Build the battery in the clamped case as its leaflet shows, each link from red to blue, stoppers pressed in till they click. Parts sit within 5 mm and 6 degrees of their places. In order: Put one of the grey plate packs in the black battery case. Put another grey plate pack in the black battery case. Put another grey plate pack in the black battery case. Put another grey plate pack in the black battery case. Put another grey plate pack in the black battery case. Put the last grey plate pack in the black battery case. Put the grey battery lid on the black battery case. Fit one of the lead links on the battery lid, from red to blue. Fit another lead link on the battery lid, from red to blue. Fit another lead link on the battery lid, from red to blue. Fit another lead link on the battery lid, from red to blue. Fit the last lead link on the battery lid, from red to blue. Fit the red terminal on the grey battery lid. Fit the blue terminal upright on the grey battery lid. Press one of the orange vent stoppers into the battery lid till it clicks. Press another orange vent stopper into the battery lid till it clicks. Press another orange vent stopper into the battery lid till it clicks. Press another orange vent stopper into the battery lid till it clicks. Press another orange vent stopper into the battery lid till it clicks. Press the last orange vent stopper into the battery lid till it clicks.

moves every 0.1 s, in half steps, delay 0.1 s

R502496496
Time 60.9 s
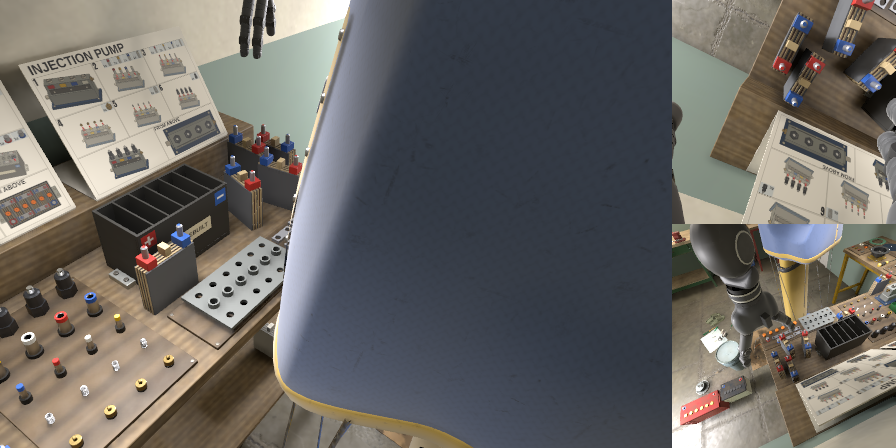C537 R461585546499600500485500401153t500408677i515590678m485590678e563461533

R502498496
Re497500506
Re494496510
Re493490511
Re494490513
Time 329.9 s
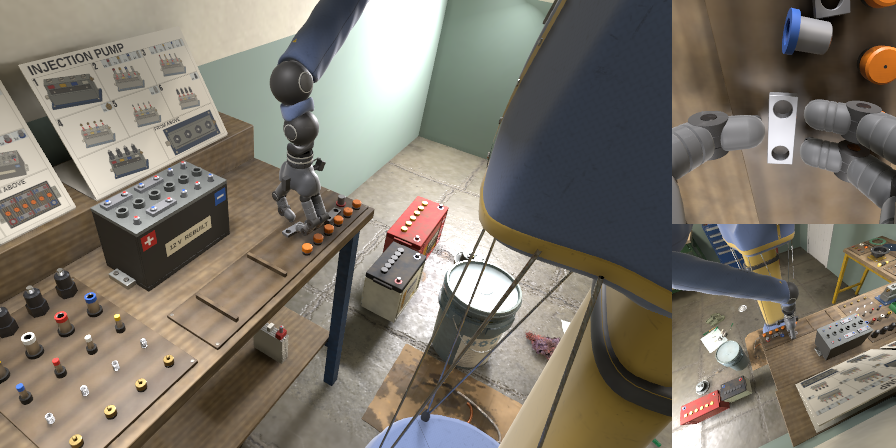C537 R490677482500600500573500432026t500475659i515523660m485523660e533530564

R501508501
hold
hold
Rt500504500i500495500m500495500
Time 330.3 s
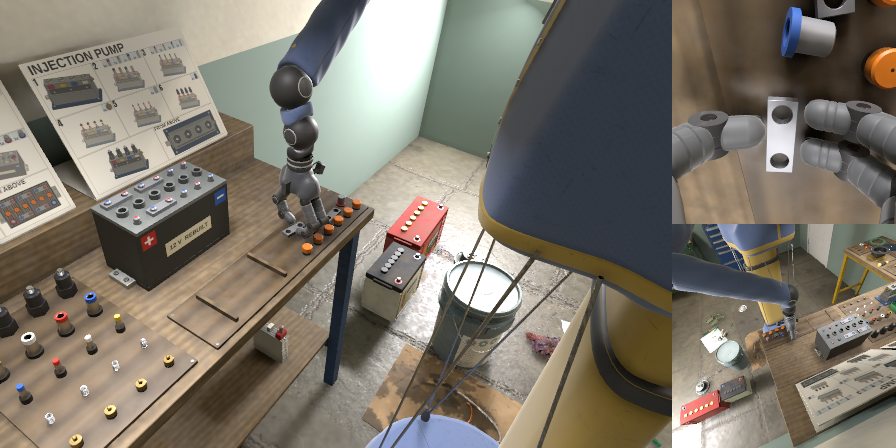C537 R490679482500600500573500432026t500475659i515523660m485523660e533531563

Rt500505500
Rt500505500i500494500m500494500
Rt500504500i500494500m500494500
Rt500503500i500494500m500494500
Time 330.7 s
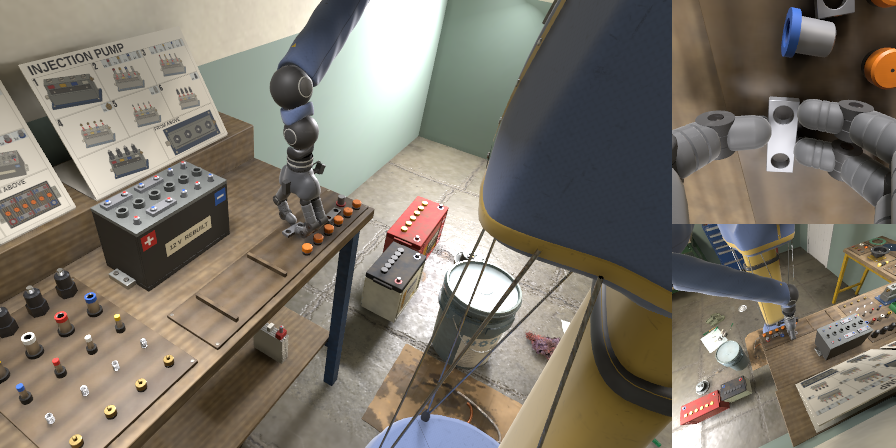C537 R490678482500600500573500432016t500480659i515518661m485518661e533531563

Rt500499499i500499499m500499499
Rt500502498i500498498m500498498
Rt500504496i500497497m500497497
hold
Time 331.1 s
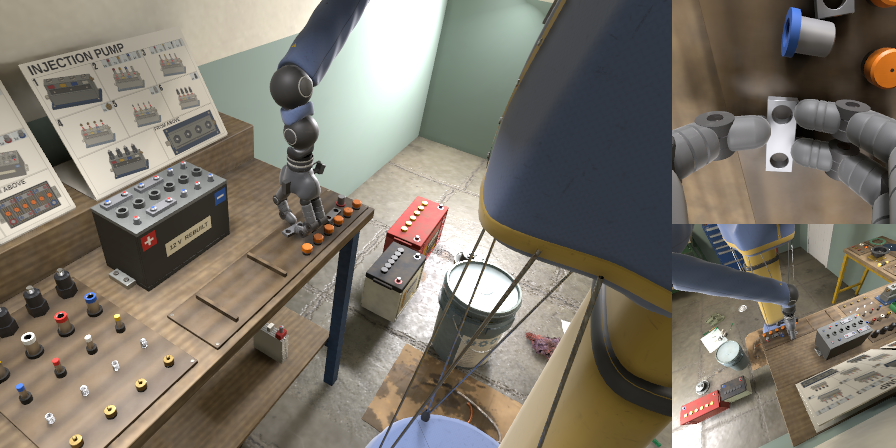C537 R490678482500600500573500432015t500479659i515516660m485516660e533531563

Rt500506497i500496498m500496498
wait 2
R503492500
R500480500500498500500
R487454496
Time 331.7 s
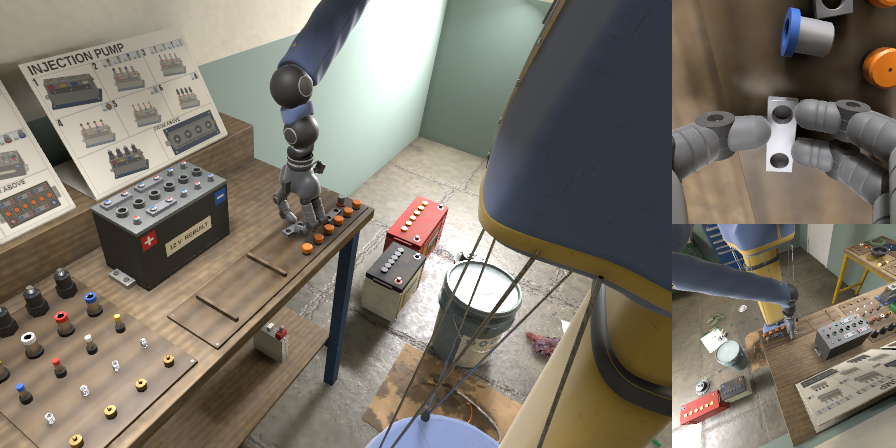C537 R490677482500600500573500432015t500479659i515516660m485516660e533531563

R469432489500496500500
R444414480501494501500e454446470
R424406475501492501500e441436457
R415404471500490500500e438432452
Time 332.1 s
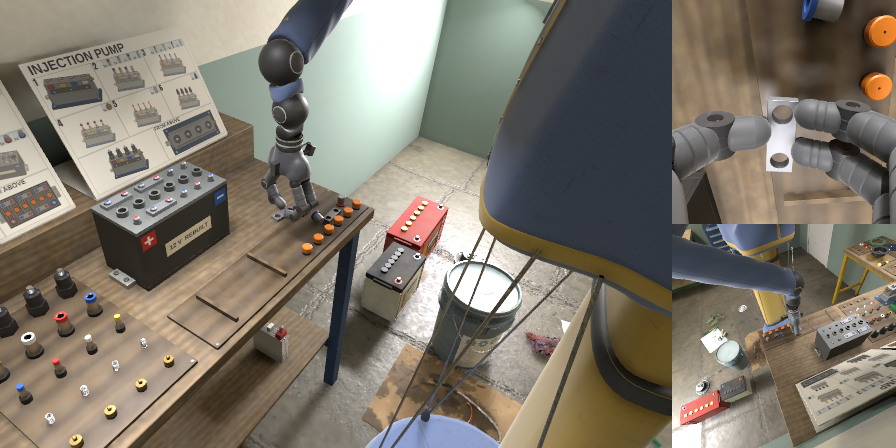C537 R482663479499600501576501435015t500479659i515516660m485516660e529523562

R412406471500490500500
R410408469501490501500
R410414469501490501500
R406426465501490501500
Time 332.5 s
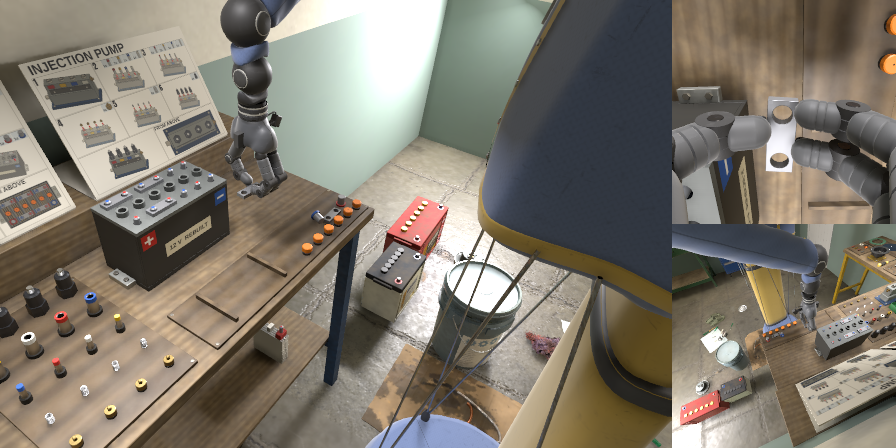C537 R463643473499600501580502440015t500479659i515516660m485516660e520508554

R403442468501492501500e438468429
R402468467500492503500e435486421
R407492469500492503500e439504425
R437510479500494503500e451518436
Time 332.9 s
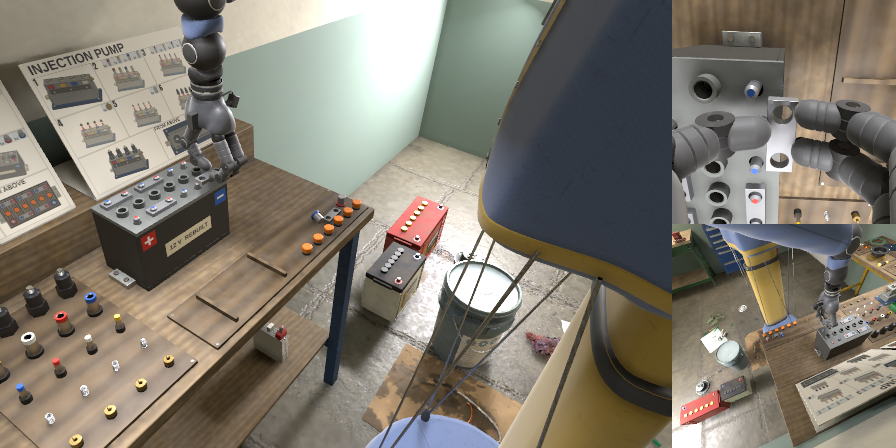C537 R442633466498600501584502445015t500479659i515516660m485516660e510500543

R469514489
R493512499
R500502503500500503500
hold
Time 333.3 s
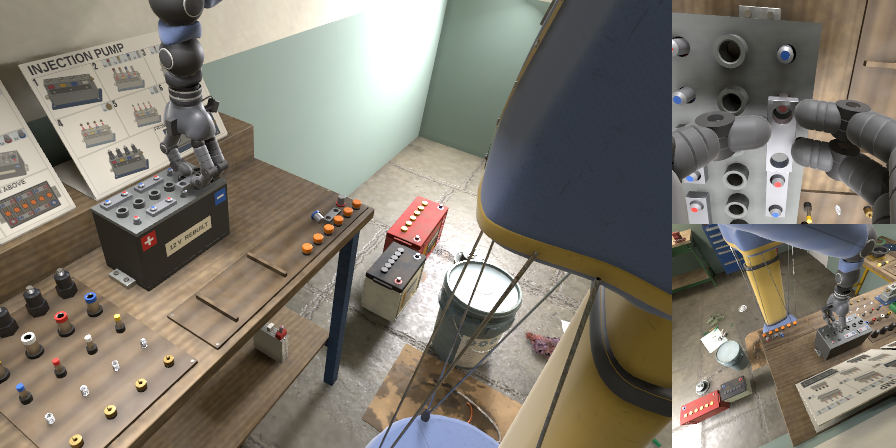C537 R435635464498600501585503447015t500479659i515516660m485516660e505502536

hold
R503506500501500501500
R503510500503500500500
R504516501
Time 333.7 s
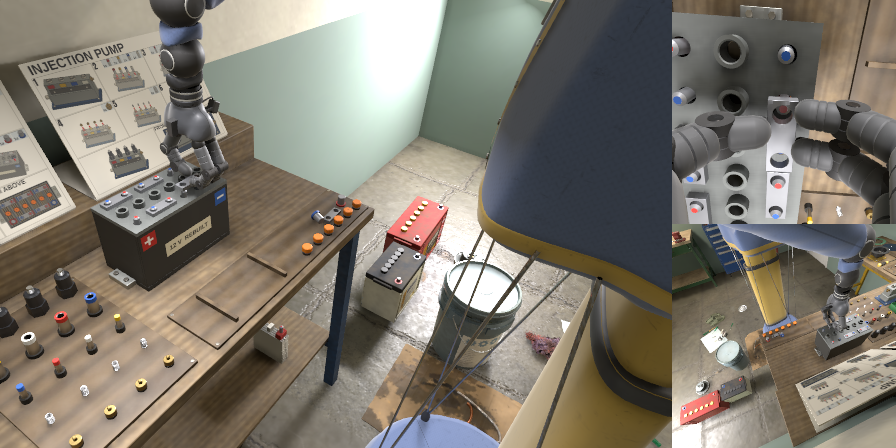C537 R435636463497600502585504447015t500479659i515516660m485516660e504502536

R504520501
R506520500
R504514498
R503506500
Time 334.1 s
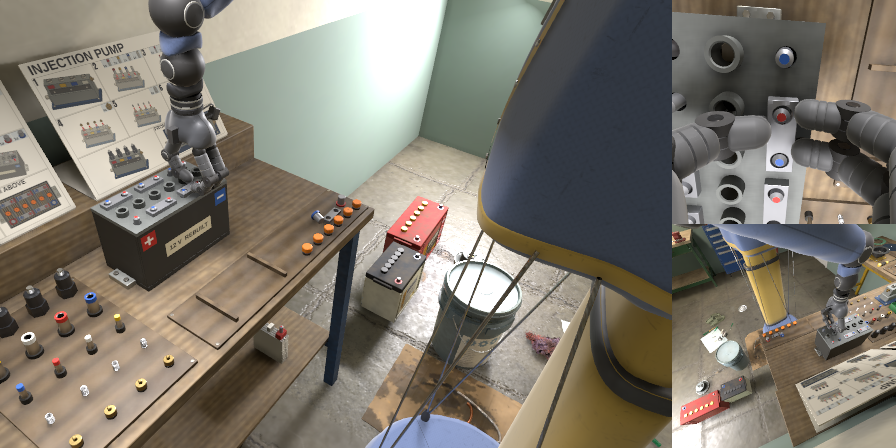C537 R435640463497600503585504447015t500479659i515516660m485516660e503504535

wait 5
R503498503
hold
R504498501
hold
hold
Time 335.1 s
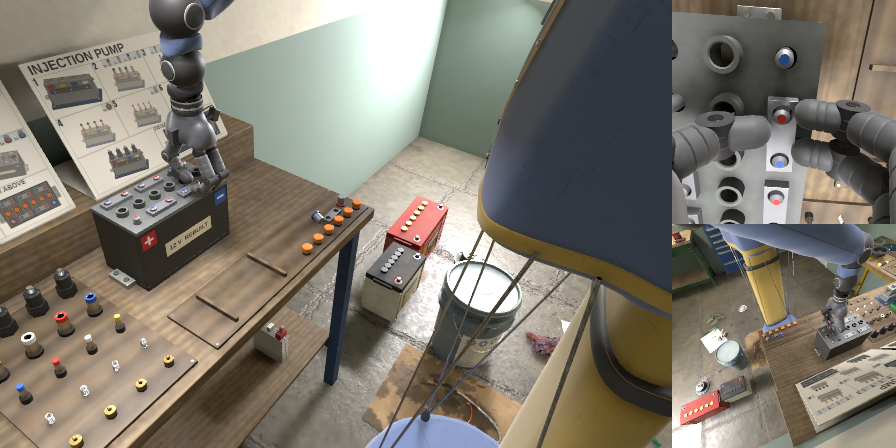C537 R435640464497600503585504447015t500479659i515516660m485516660e503505535

Rt500503498i500498499m500498499
Rt500499500i500499500m500499500
Rt500498500i500502500m500502500
Rt500497500i500503500m500503500
Rt500496500i500507500m500507500
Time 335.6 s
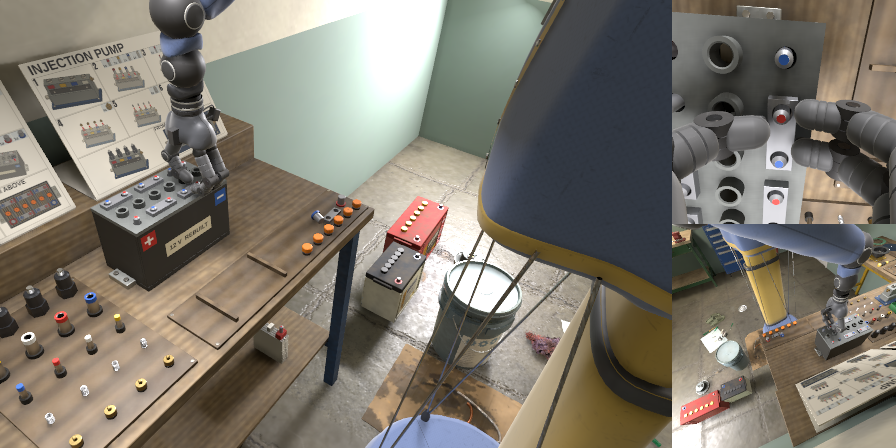C537 R435640464497600503585504447016t500478659i515517660m485517660e503505535

hold
Rt500499500
hold
hold
hold
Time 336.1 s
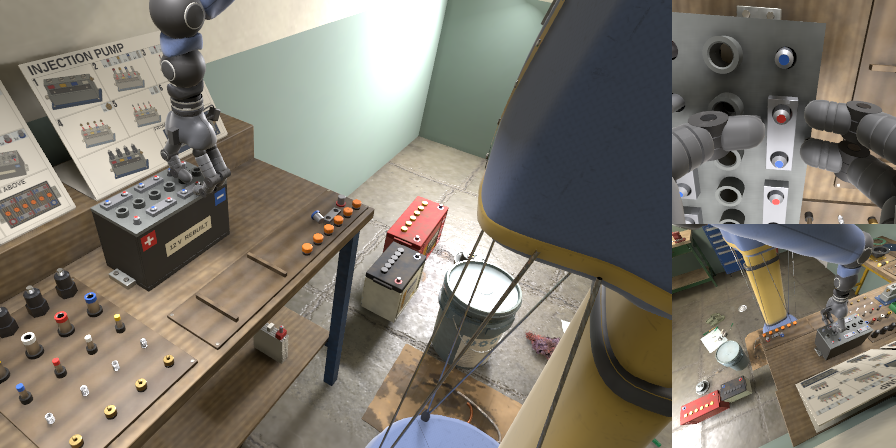C537 R435640464497600503585504447026t500475659i515523660m485523660e503505535

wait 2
R504492501
R504480501
R517462508t500492500i500508500m500508500
R540444519500498500500t500487504i500516507m500516507
R567448534499496499500t500484512i500518516m500518516
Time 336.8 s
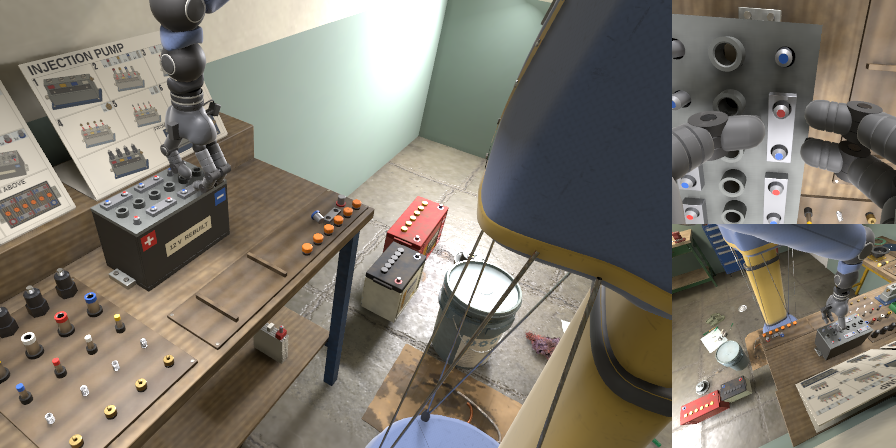C537 R436636464497600503585504447029t500474659i515525660m485525660e505502537

R590474545499494499500t500483517i500513514m500513514e539480546
R603510552500492497500i500506508m500506508
R606534551500492497500i500505504m500505504
R607554550498492496500
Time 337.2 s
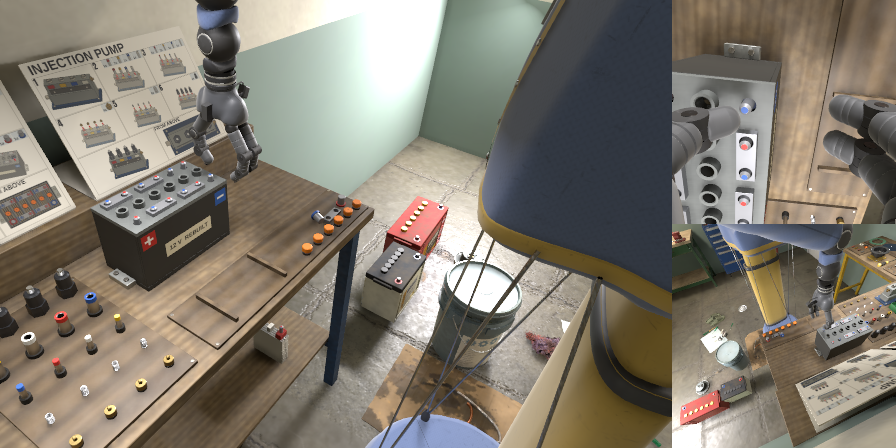C537 R453630472497600503587504451068t500453675i515544676m485544676e515497549

R607562550497492497500
R609566551499492499500t500500499e551540548
R610566553499492499500e553540546
R609566551499492499500e555542544
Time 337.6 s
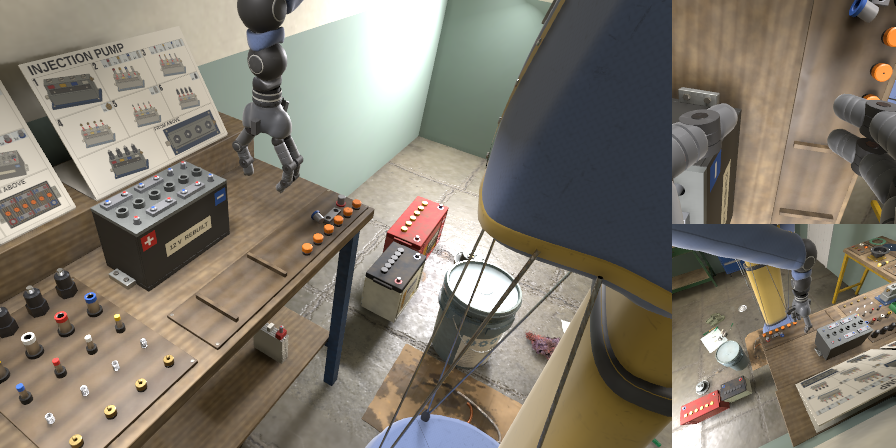C537 R474642482498600502590502456074t500452677i515548678m485548678e528504562

R611570551498492496500
R606560551499492499500
R606566552499494499500e564540540
R597562546499494499500e561546531
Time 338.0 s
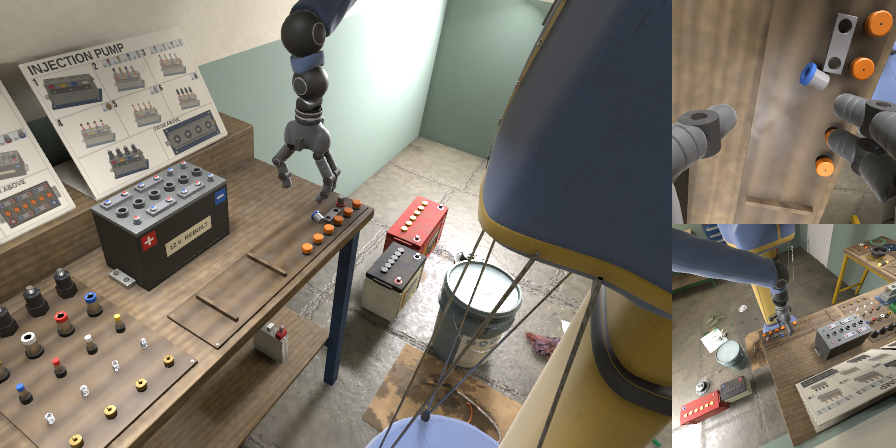C537 R496656493499600501592501461074t500451676i515548678m485548678e544512573

R573544534e560554527
R547528520500496500500e541546518
R521512509e513526504
hold
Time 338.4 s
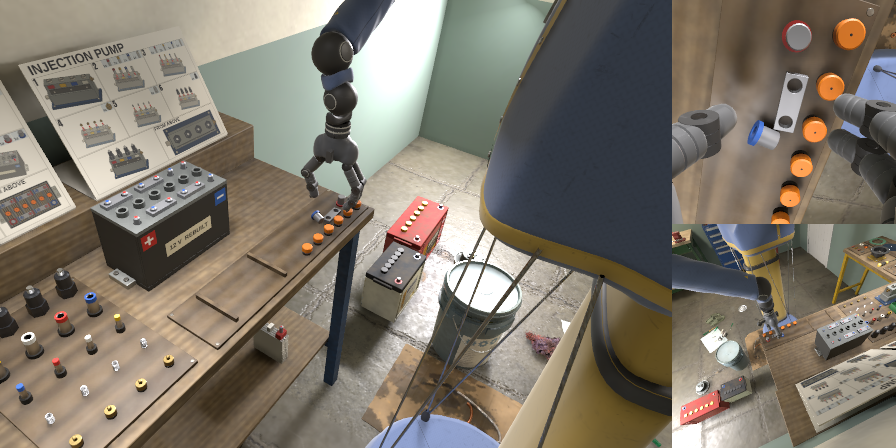C537 R511665500500600500593500464074t500451676i515548678m485548678e559521580

hold
hold
hold
R509500505494492497500
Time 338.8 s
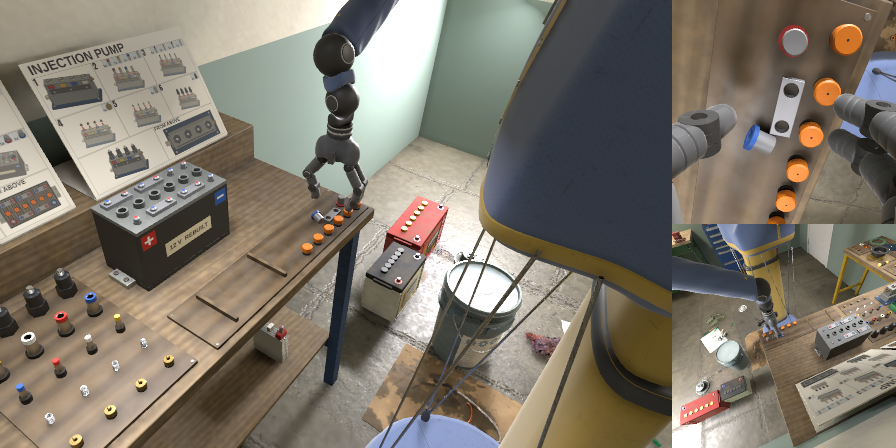C537 R512666500500600500594500465074t500451676i515548678m485548678e560522581

R514500511487484496500
R520498517480472495500
R527498521476462491500e546504519
R529498522473458488500e538516512
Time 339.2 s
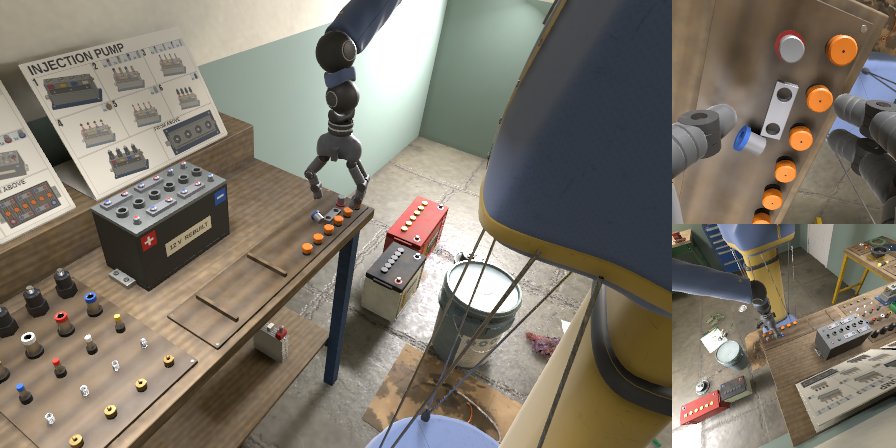C537 R514666502503600493597495476074t500451676i515548678m485548678e566522584

R529500522474456486500e520516505
R527500518476456485500e490504496
R529502519477456484500e464494488
R524502518478458482500e444498480
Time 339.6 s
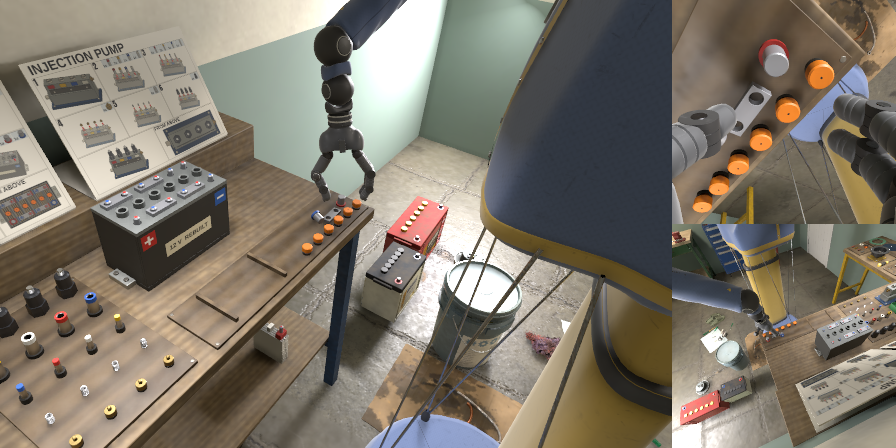C537 R520665505517596479598484509074t500451676i515548678m485548678e573523586

R523506516484462482500
R517512511490474487500
R511518508494484492500
R507518504
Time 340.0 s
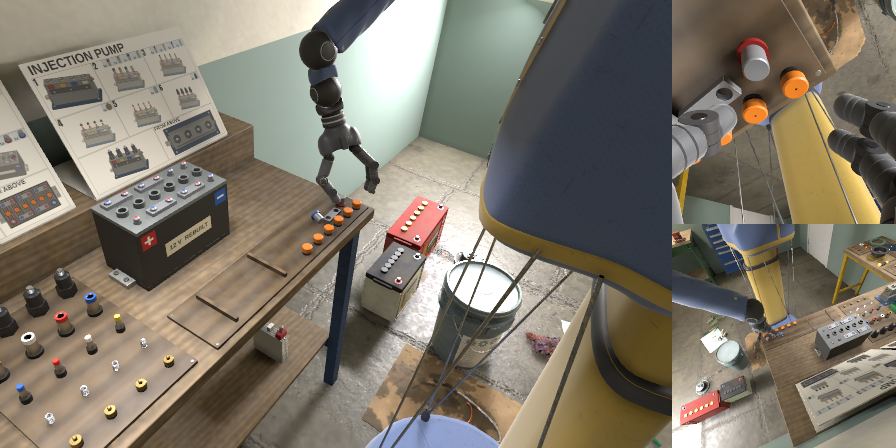C537 R524666508534590474590476536074t500451676i515548678m485548678e566522584

R503514503499496499500
R504510501
R503506500500500500500
R503502500
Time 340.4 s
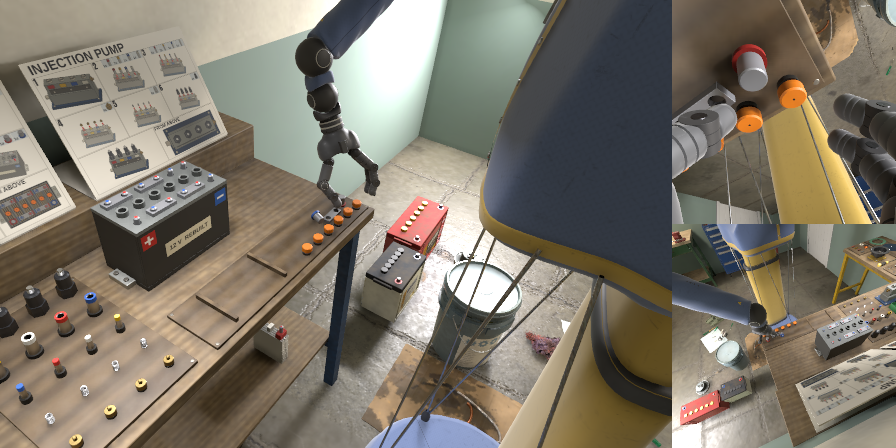C537 R525669509537589474588475540074t500451676i515548678m485548678e564524582

hold
hold
R501504501
R501508501
R503510500
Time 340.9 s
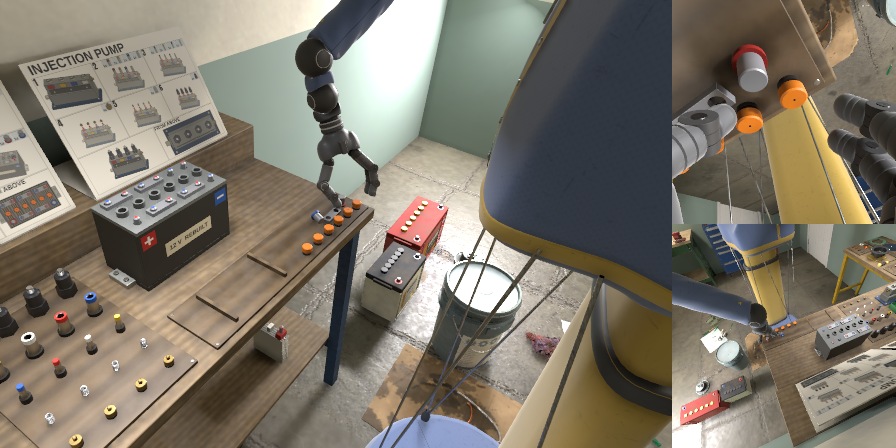C537 R525669509537589474588475540074t500451676i515548678m485548678e564524582

R503508500
R504508501
R503508503
R501506501
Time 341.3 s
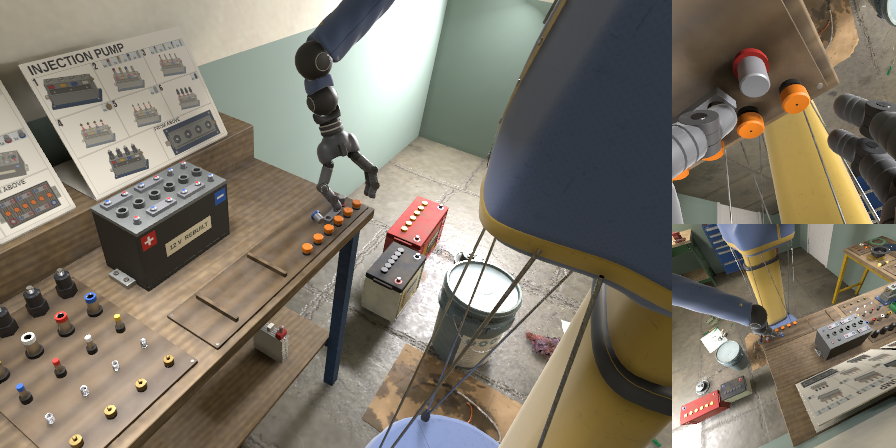C537 R525671509537589474588475540074t500451676i515548678m485548678e563525582

R503500500
hold
hold
hold
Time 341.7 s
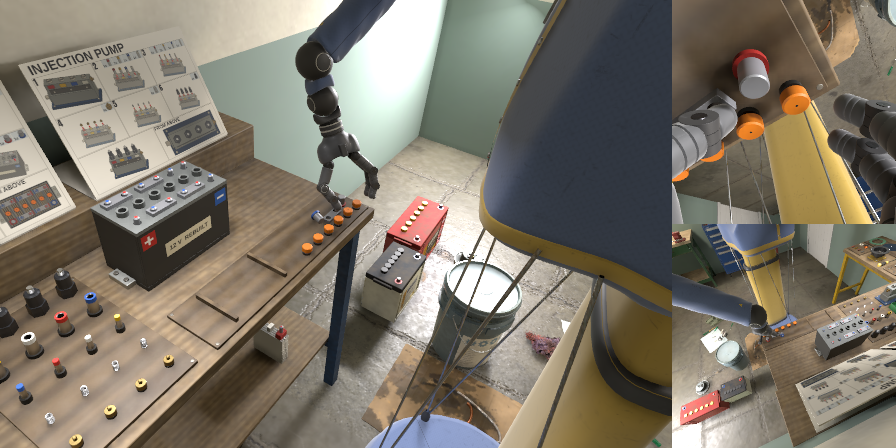C537 R525671509537589474588475540074t500451676i515548678m485548678e563526582

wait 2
R502502504
R502502507
R502502510
R502502513
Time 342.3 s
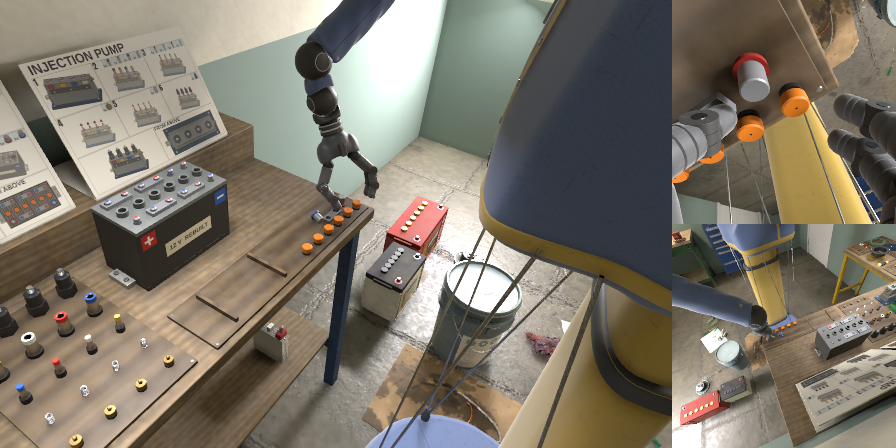C537 R525671509537589474588475540074t500451676i515548678m485548678e563526582

R499502516
R498502517t500499500
R492502517
R488502519
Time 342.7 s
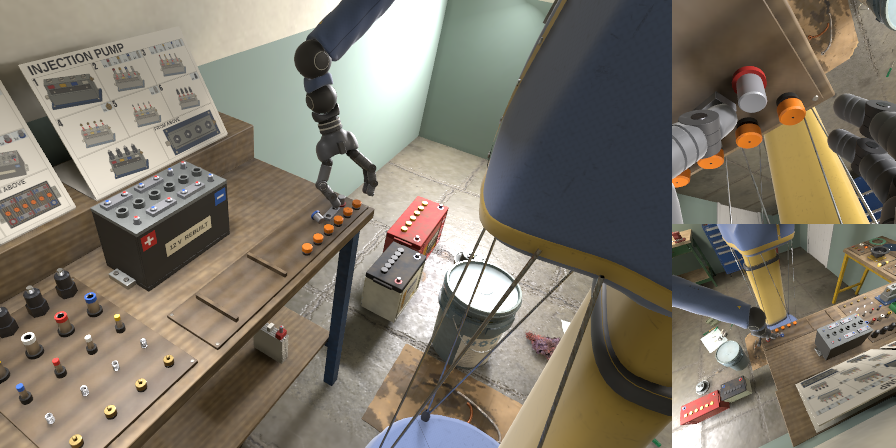C537 R524671512537589474588475540074t500451676i515548678m485548678e564525582

R485502519t500499501
R485500516
R488492513
R492484509501502501500t500504494i500496495m500496495
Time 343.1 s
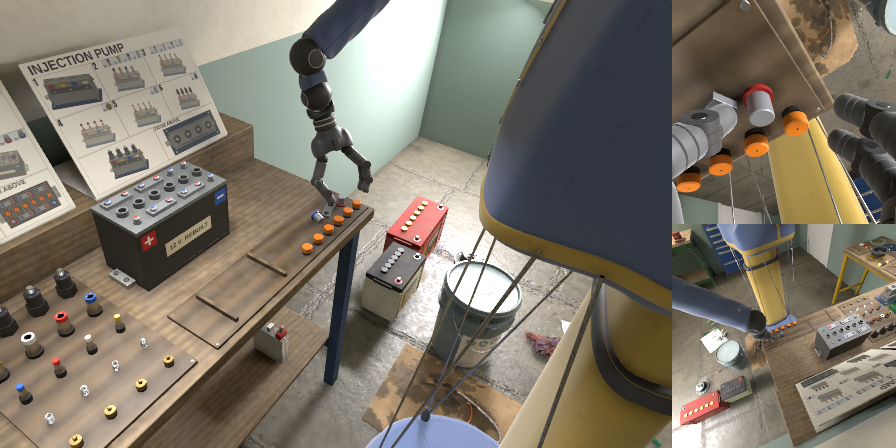C537 R520671516537589474588475540074t500451677i515548678m485548678e563525582

R493482499506510503500t500510489i500488484m500488484
R491486489510516504500t500512483i500488483m500488483
R490494482511524505500t500511487i500489488m500489488
R485500478514528505500t500507493i500490496m500490496
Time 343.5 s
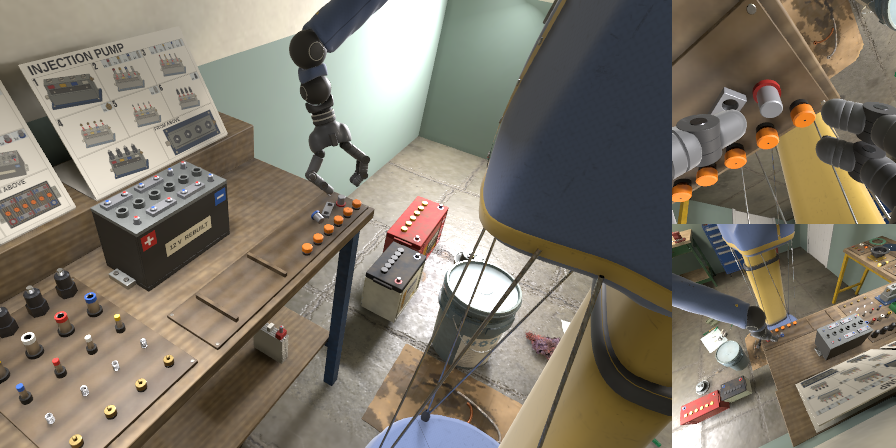C537 R518667515533591475592475531049t500463663i515534662m485534662e564523583

R484504476516530507500t500504498i500490499m500490499
R482504475517530505500t500503500i500495500m500495500e479506491
R485504478517530505500t500505500i500496500m500496500
R482502475517530505500t500506500
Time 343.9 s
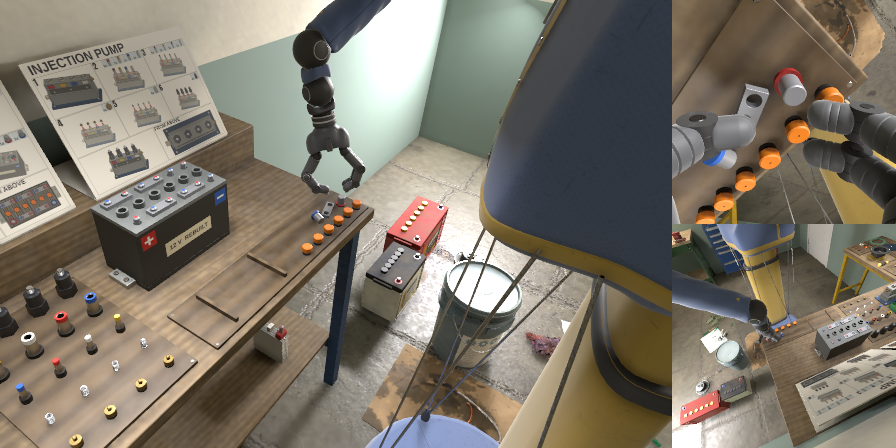C537 R514668510525595480597477508034t500469659i515525660m485525660e565524583

R484502476518530504500t500503499i500499499m500500499
R484502476517530502500t500503499i500499499m500499499
R483504478518530501500t500499500i500499500m500499500
R483504478517528500500t500501500i500498500m500498500
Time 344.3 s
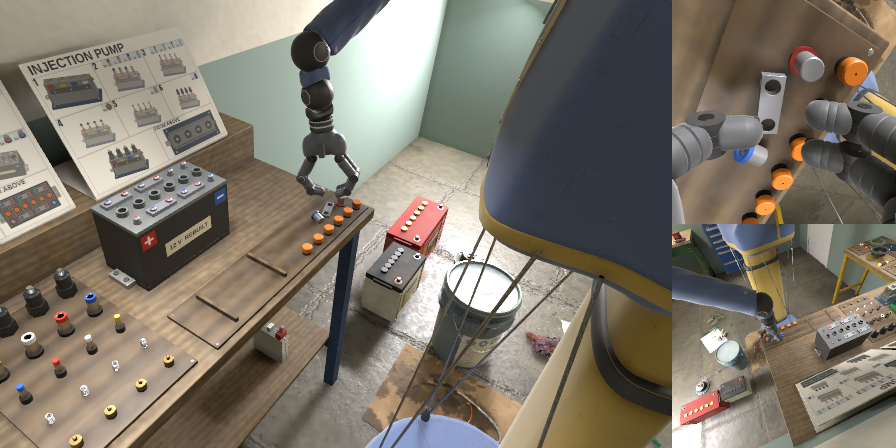C537 R510668505519597487596479483027t500474658i515523660m485524659e561526581

R487502479514524500500t500502501i500500501m500500501
R491502483511518500500t500502500i500499500m500499500
R497502492i500501500m500501500
hold
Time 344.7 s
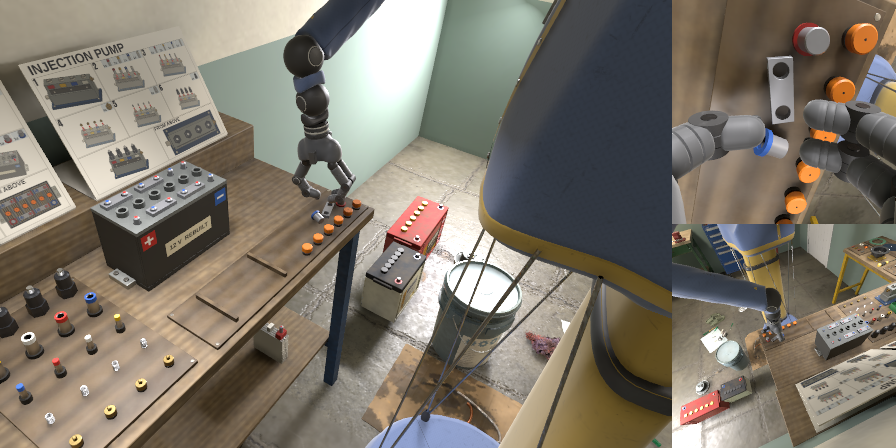C537 R506668501518598493592481466025t500475659i515522660m485523660e555528578

R503502503500500500500
R503502503
hold
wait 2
R503502500
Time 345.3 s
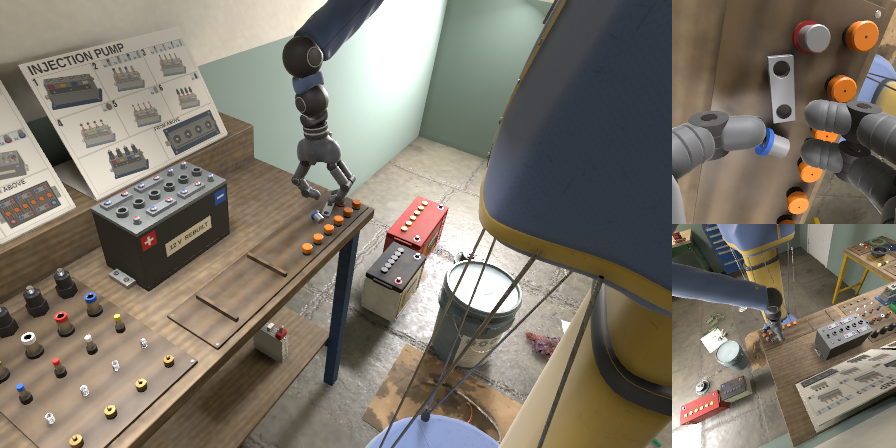C537 R506669501518598494592481466025t500476658i515523660m485523660e554528577

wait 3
R506508506499496499500
R510516510498490496500
R514526511498486496500e470506482
R513532512498484496500e468510481
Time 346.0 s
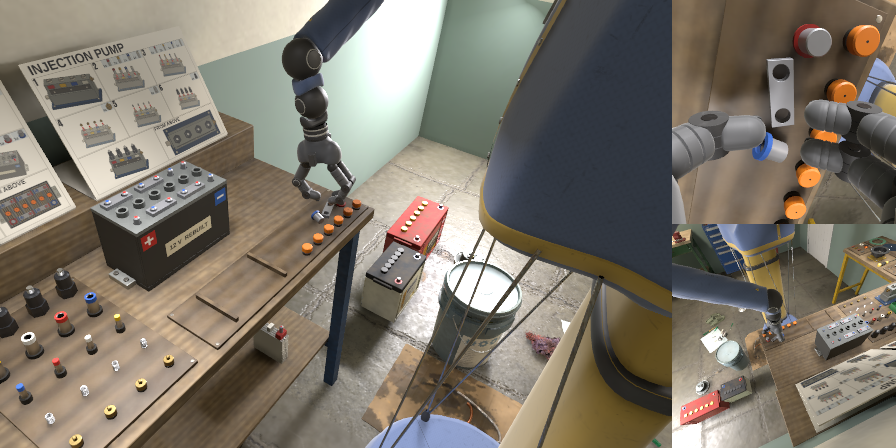C537 R507670502520598494593479469025t500476658i515523660m485523660e553529577

R510536510498488496500
R509534505
R504526504
R504518501
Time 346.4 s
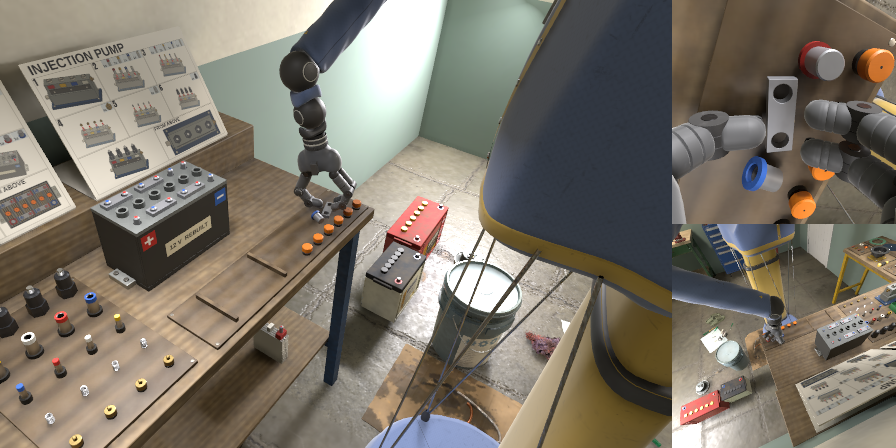C537 R509677504523597494594476477025t500476658i515523660m485523660e550531575

hold
Rt500504501i500496500m500496500
Ri500495500m500495500
Rt500504500i500495500
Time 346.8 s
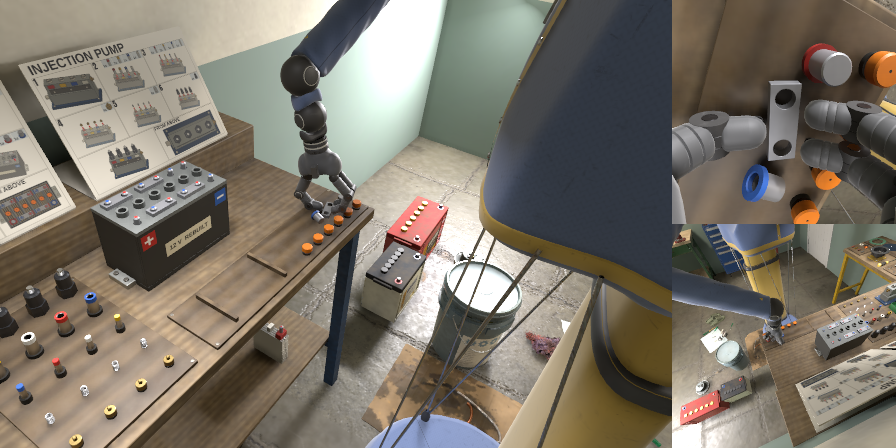C537 R509679504522597495595477477025t500476658i515523660m485523660e551533575

Rt500504500i500495500m500495500
Ri500495500m500495500
Rt500499500i500501500m500495500
Rt500500499i500499499m500499499
